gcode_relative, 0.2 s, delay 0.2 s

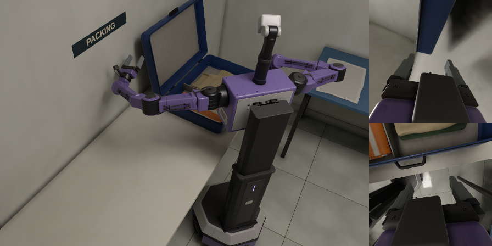R 395 -275 192, 19 18 -97, 67 -75 -1, 94. L 546 520 412, 69 -60 40, 72 63 -29, 80. Base. Camera -1096 804 1535, 67 -25 -70, -30 -95 5

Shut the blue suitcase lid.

T2 G91 G1 X12.1 Y-26.7 Z4.2 A1.8 B-1.5 C0.5 S94.0
